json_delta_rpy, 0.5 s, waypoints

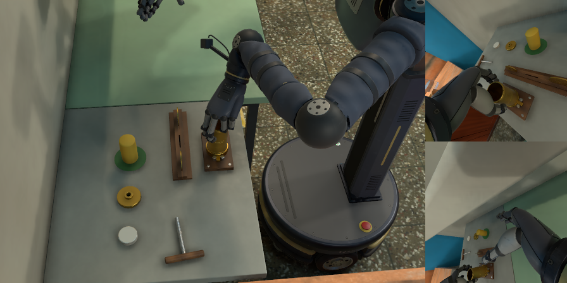R 601 -81 254, 7 96 -29, 91 -18 -38, 96, tips 15 -12 123, 21 106 124, 4 106 125, -13 107 122, -28 104 102. L 481 220 106, 0 0 -100, -60 -80 0, 56, tips 15 -11 124, 23 -82 125, 6 -82 125, -10 -40 66, -22 -39 60. Camera 593 1014 1057, -8 -62 -78, -99 11 1

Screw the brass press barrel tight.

{"right": {"position": {"x": 0.4, "y": -0.3, "z": -0.6}}, "left": {"position": {"x": 0.5, "y": -0.9, "z": -0.9}, "rotation": {"roll": 0.1, "pitch": 0.2, "yaw": -0.6}, "grip": 0.47, "thumb": {"thumb_x": 0.0, "thumb_y": -5.0, "thumb_z": 0.0}, "index": {"index_x": 0.0, "index_y": 5.9, "index_z": 0.0}, "middle": {"middle_x": 0.0, "middle_y": 5.9, "middle_z": 0.0}, "ring": {"ring_x": -0.1, "ring_y": 0.0, "ring_z": 0.1}, "little": {"little_x": 0.2, "little_y": 0.0, "little_z": 0.0}}}
